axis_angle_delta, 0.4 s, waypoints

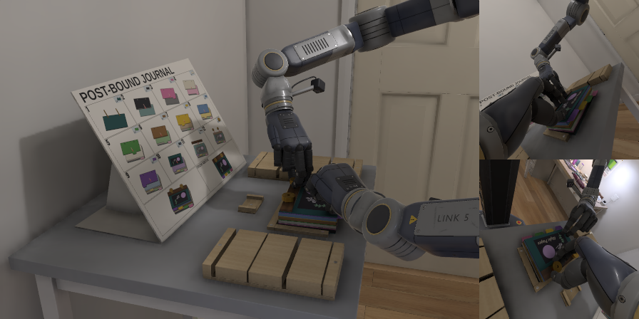R 447 -41 54, 0 0 -100, -57 82 0, 17, tips 15 29 124, 24 61 126, 6 62 125, -10 41 57, -21 41 51. L 369 49 55, 40 -60 -70, -39 58 -72, 10, tips 15 -36 124, 23 -61 125, 6 -60 125, -10 -40 66, -21 -39 60. Base. Camera 281 813 414, 30 -89 -34, -95 -31 -3

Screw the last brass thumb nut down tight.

right position: 0.0 0.0 -0.1; rotation: 0.00 0.00 -1.00 15.3; gripper: 0.2; thumb: 0.4 1.6 -0.5; index: -0.2 -1.0 -0.3; middle: 0.0 -0.7 -0.3; ring: 0.0 0.2 -0.1; little: 0.0 0.0 0.0
left position: 0.0 0.2 -0.9; rotation: 0.84 0.53 0.12 0.9; gripper: 3.5; thumb: 0.2 2.5 0.3; index: 0.0 0.0 0.1; middle: 0.0 0.0 0.1; ring: 0.0 0.0 -0.1; little: 0.0 0.0 0.1
base: 0.0 0.0 0.0
